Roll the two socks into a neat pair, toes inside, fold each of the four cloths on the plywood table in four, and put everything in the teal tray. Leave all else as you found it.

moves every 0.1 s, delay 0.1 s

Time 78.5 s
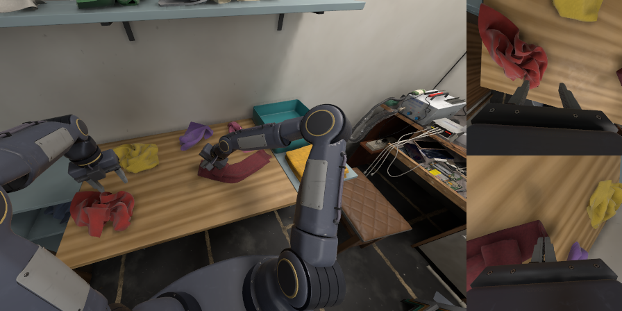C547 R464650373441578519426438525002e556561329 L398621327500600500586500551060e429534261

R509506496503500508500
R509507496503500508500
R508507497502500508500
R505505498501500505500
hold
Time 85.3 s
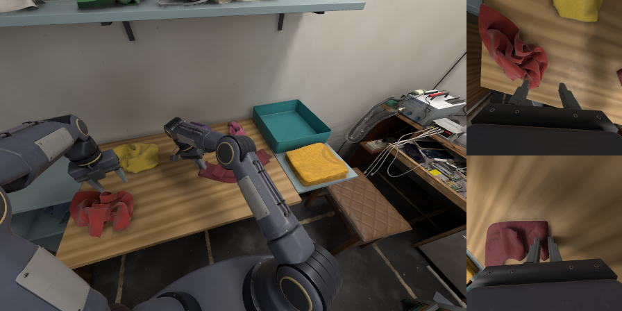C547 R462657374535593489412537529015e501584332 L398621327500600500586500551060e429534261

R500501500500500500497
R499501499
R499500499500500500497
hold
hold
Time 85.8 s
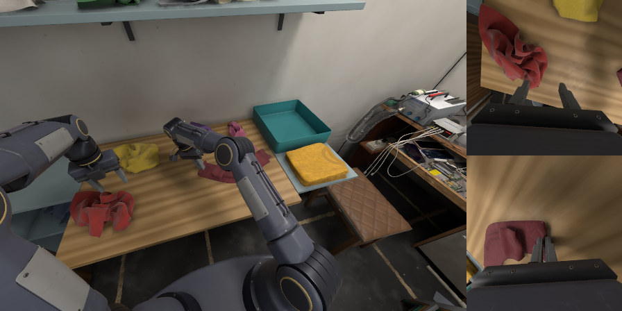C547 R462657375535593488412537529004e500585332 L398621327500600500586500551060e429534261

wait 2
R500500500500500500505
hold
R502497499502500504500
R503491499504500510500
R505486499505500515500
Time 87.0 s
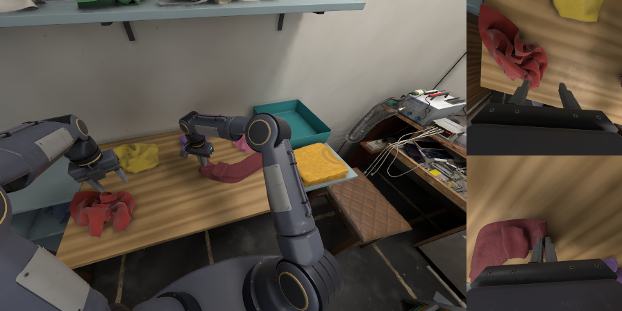C547 R465649374504600499405505531004e521567332 L398621327500600500586500552060e429534261

R510489497505500516500
R511491497505500515500
R512493496505500515500
R514495496505500515500
R514496495505500515500
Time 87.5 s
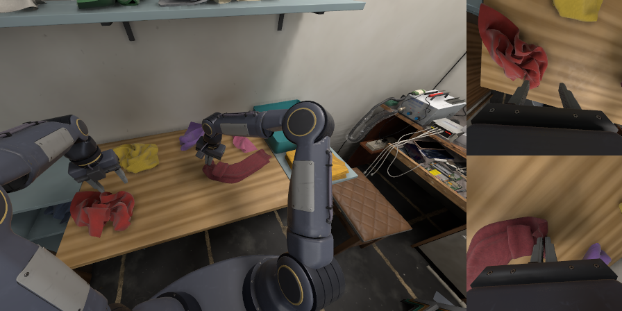C547 R470645373476597508408475530004e541557327 L398621327500600500586500551060e429534261

R515497495505500515500
R515498495505500515500
R515499496505500515500
R515500496504500514500
R515501496504500513500
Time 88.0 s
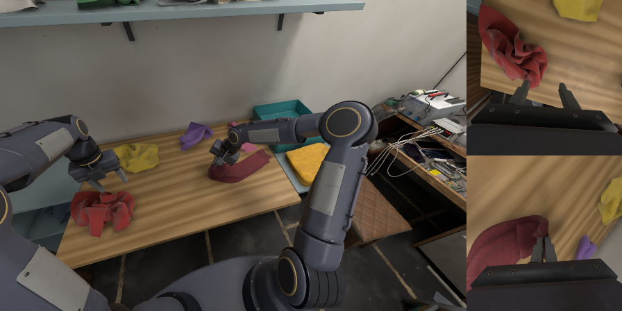C547 R479644371449585517420447527004e563555321 L398621327500600500586500551060e429534261

R514504496504500512500
R513507496504500511500
R512510495503500511500
R512512495504500511500
R509510497503500509500
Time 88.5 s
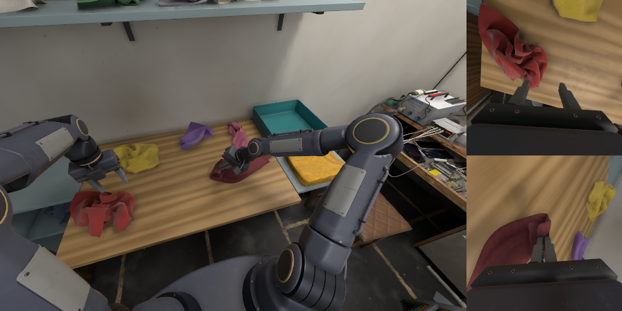C547 R485648369435572522431431523004e577561320 L398621327500600500586500551060e429534261

hold
R501500499
R500499498500500500500
hold
hold
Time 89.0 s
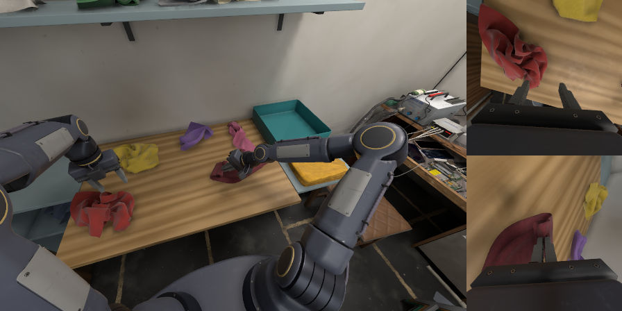C547 R487649369430568523436426522004e584567321 L398621327500600500586500551060e429534261

hold
R502501499501500501500
R504502499
R505502498
R504501498500500501500
R502501499
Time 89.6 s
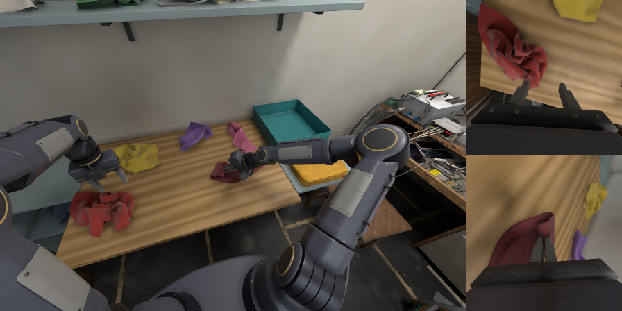C547 R488650368430567524436426521004e586569321 L398621327500600500586500551060e429534261

hold
hold
hold
R499499500500500500510
R498498500500500500507
R498498500
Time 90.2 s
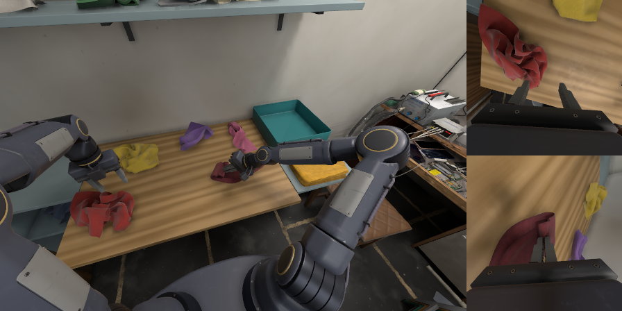C547 R488651369429566523437425521004e587570321 L398621327500600500586500551060e429534261

R498497499501500500512
R499497499
R500496499
R503496499
R506495497
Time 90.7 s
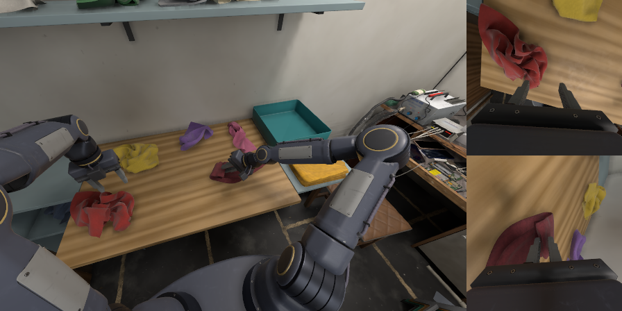C547 R488649369429566524437425521016e586569320 L398621327500600500586500551060e429534261

R509493495
R511492495
R510492496
R507492497499500499506
R504492497498500495500
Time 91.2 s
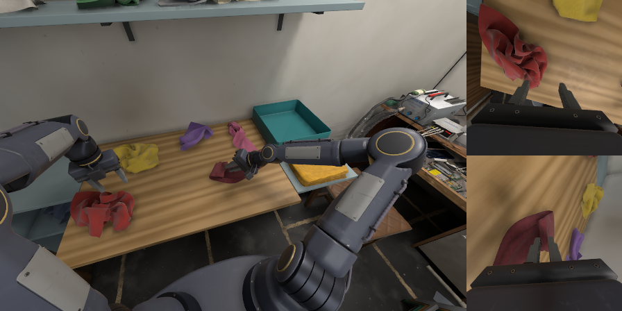C547 R493646367430567524437426521016e590567315 L398621327500600500586500551060e429534261

R501491499497500490510
R498491499496500487500
R497491500495500487516e474479499
R497491500495500487500e475484501
R498492500496500487510
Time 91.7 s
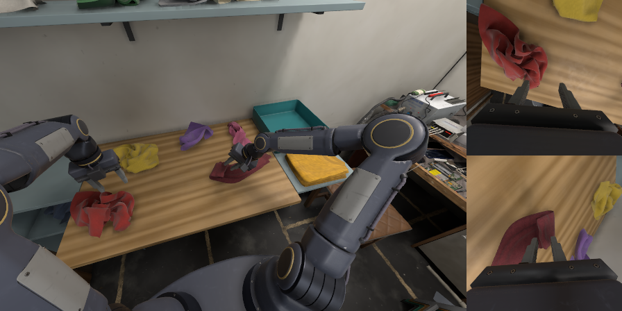C547 R492642367443580519424440526032e580556313 L398621327500600500586500551060e429534261

R497493500496500487500
R496496500496500487500
R495498500495500486500
R494499501495500485505
R492499502495500485500
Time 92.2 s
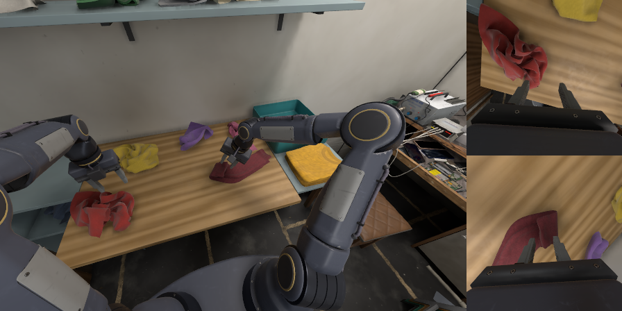C547 R490640367465593512412463529041e567551315 L398621327500600500586500551060e429534261

R490500503495500484503
R488501503495500484500
R486501503495500484503
R485501504495500484500
R484502505495500485503
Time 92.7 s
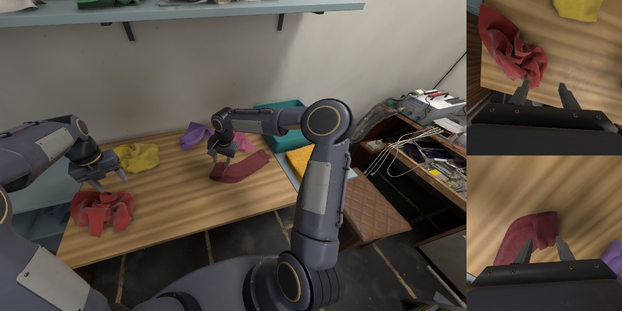C547 R484640369493600502405493531048e550554324 L398621327500600500586500551060e429534261

R483503506495500485500
R483503505495500485500
R489502502497500490500
R497501500
hold
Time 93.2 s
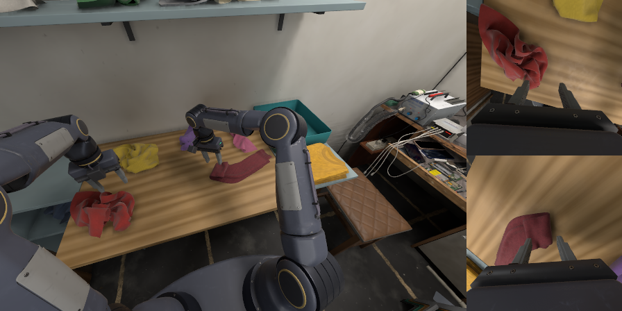C547 R477642372516599495407517531051e530563331 L398621327500600500586500551060e429534261

hold
hold
Re495497497
Re489492491
R500499499e485489488
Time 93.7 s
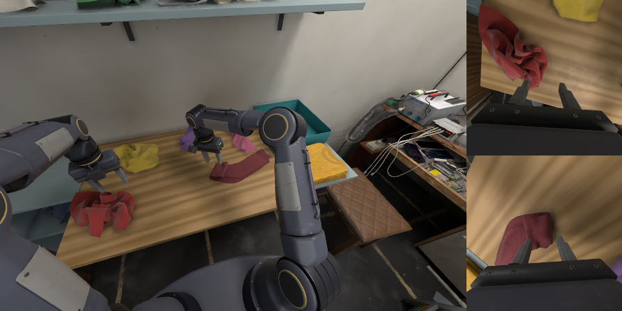C547 R477642372516599495406517531051e529562330 L398621327500600500586500551060e429534261

Re483490487
Re483491487
Re483492487
Re482493488
Re482495488
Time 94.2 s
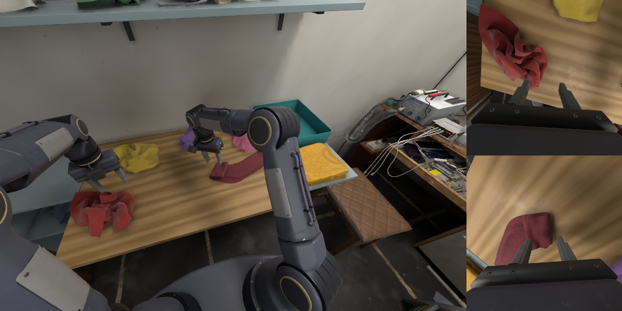C547 R477642372516599495406517531051e521557323 L398621327500600500586500551060e429534261

Re481497488
R499501500498500495500
R497503500497500490500
R496505500496500487500
R497505500495500486500
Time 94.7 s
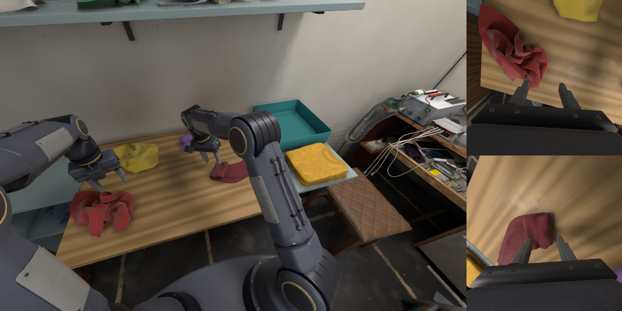C547 R476643372528596491409529530051e507560320 L398621327500600500586500551060e429534261

R498505500495500485500
R499505500495500485500
R499506499495500486500
R500506499495500486500
R501506499495500486500
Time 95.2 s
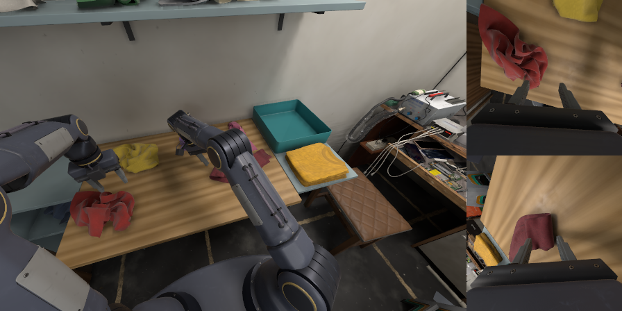C547 R475646372550585484419552527051e496574324 L398621327500600500586500551060e429534261

R502506500496500486500e473545500
R502506499497500490500e479534496
R500506497e489518497
R504506498
R506507498
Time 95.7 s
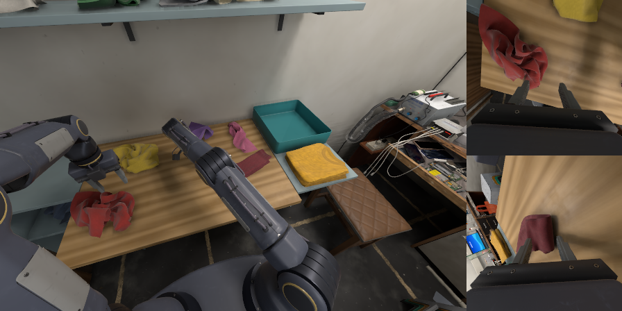C547 R475650372563574479429567523051e486591324 L398621327500600500586500551060e429534261

R506506498
R506506497
R505504498
hold
hold
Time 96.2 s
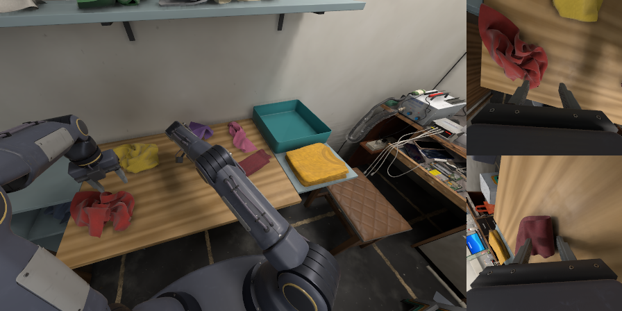C547 R477652371563575479429567524051e487588323 L398621327500600500586500551060e429534261

R502500499500500500497
R503501499
R504501498
R505502498500500500497
R505501498
R504501498501500500497
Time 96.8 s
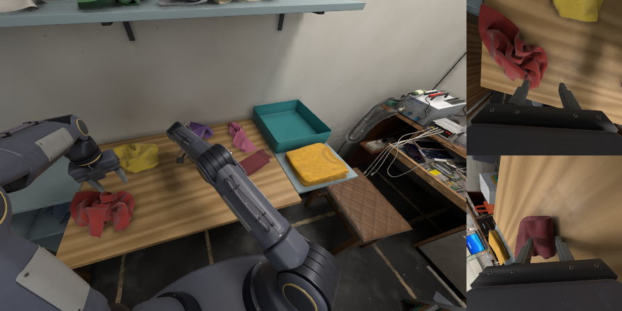C547 R478653371563575479429566523045e487587323 L398621327500600500586500551060e429534261

R504502498
R503501499500500500497
R504502499
R503502499500500500497
hold
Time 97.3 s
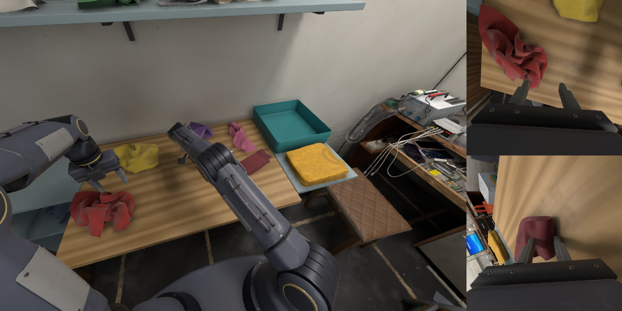C547 R479654371563575479429566524035e487586323 L398621327500600500586500551060e429534261

R502502499500500500497
R503503499
R502502499500500500497
R502503499
R502502499500500499497
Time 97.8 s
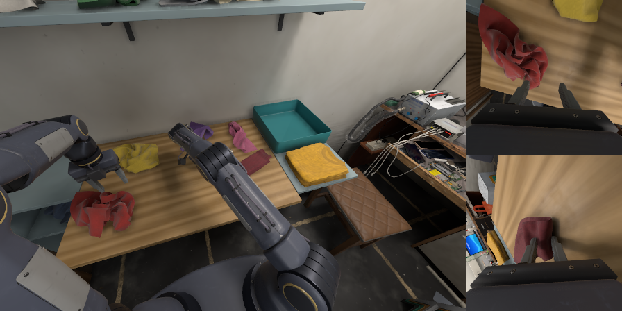C547 R480654371563575479429566524028e487586323 L398621327500600500586500551060e429534261

R501503499
R501503499500500500497
hold
R502503499500500500497
R501503499
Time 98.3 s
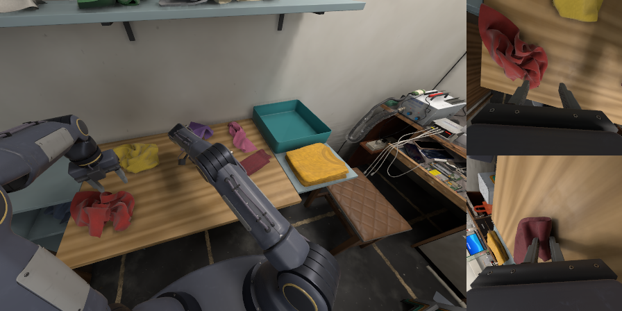C547 R479655371563575479429566524018e487587323 L398621327500600500586500551060e429534261

R501502500500500500497
hold
R501501500500499500497
hold
R501500499501500500497
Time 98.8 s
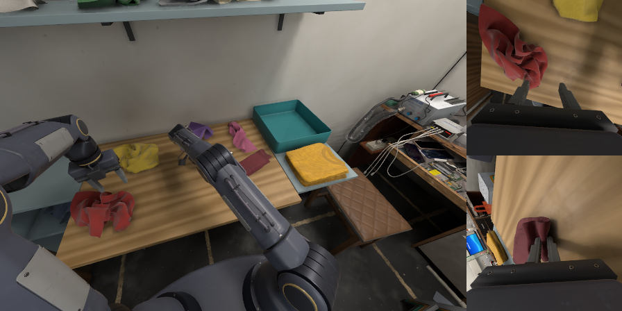C547 R479656371563575479429567523012e487587323 L398621327500600500586500551060e429534261

hold
hold
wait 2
R501500499
R501499499500500501500
R502495499499498505500
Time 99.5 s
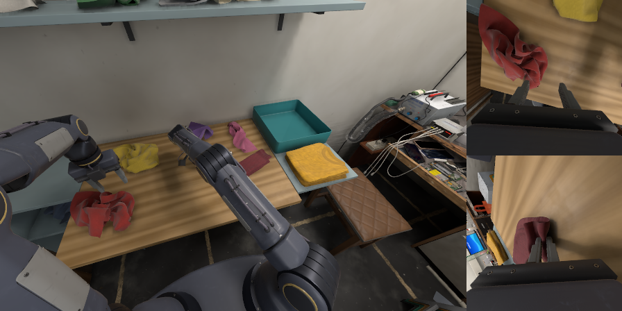C547 R479656371563575480429566524009e487587323 L398621327500600500586500551060e429534261

R503491498499497510500
R504488498499497513500
R505488499499496513497
R506489499499496513500
R507490499498496513500
